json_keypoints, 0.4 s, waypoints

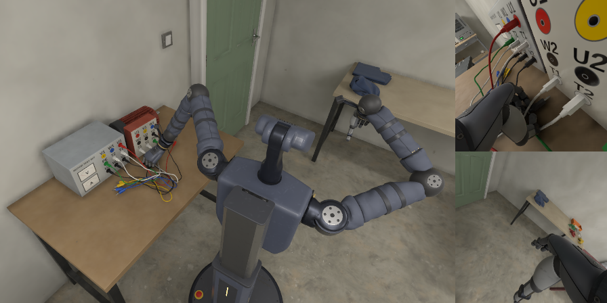R 506 -186 397, 0 0 -100, 100 0 0, 96, tips 15 -12 123, 21 106 124, 4 106 125, -13 107 122, -28 104 102. L 181 677 -3, 7 20 -98, 95 -32 0, 6, tips 19 -32 107, 18 -62 108, 7 -44 74, -10 -41 66, -21 -39 59. Base. Camera -583 -149 1107, 66 32 -68, 49 -87 7
{"right": {"points": [505.7, -186.3, 516.6, 447.6, -186.2, 396.7, 563.6, -186.2, 396.5], "thumb": [14.9, -12.1, 123.1], "index": [21.1, 105.7, 124.2], "middle": [3.9, 106.3, 125.3], "ring": [-12.5, 106.7, 121.6], "little": [-28.1, 104.4, 102.2]}, "left": {"points": [172.8, 653.2, 114.2, 193.5, 672.5, -3.2, 168.5, 681.0, -3.2], "thumb": [18.6, -31.6, 106.6], "index": [18.1, -62.2, 108.1], "middle": [6.6, -43.9, 73.9], "ring": [-10.3, -40.7, 66.1], "little": [-21.2, -39.1, 59.5]}, "base": [0.0, 0.0, 0.000]}

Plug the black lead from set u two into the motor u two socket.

{"right": {"points": [505.7, -185.9, 516.8, 447.6, -185.9, 396.9, 563.6, -185.8, 396.8], "thumb": [14.9, -12.0, 123.1]}, "left": {"points": [175.7, 653.1, 140.5, 195.0, 672.6, 23.0, 171.4, 680.6, 23.1], "thumb": [14.3, -32.6, 105.5], "index": [18.1, -62.6, 107.9], "middle": [5.6, -42.9, 74.9], "ring": [-10.3, -40.7, 66.2], "little": [-21.5, -39.3, 58.6]}}
